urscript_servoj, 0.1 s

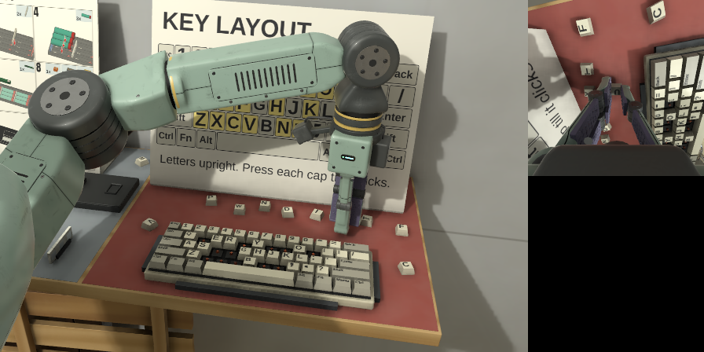R joints 17 117 88 71 65 101 -159, 547 -479 32, 0 0 -100, -93 38 0, 14. Torso joints 618. Camera -89 -306 474, 86 -7 -50, -6 -100 4
servoj([0.2982, 2.0494, 1.5274, 1.2371, 1.1273, 1.7581, -2.7699])
rq_move(226)
set_torso([0.618])

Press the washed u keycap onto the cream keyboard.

servoj([0.3025, 2.0802, 1.5003, 1.2022, 1.1098, 1.8051, -2.6990])
rq_move(255)
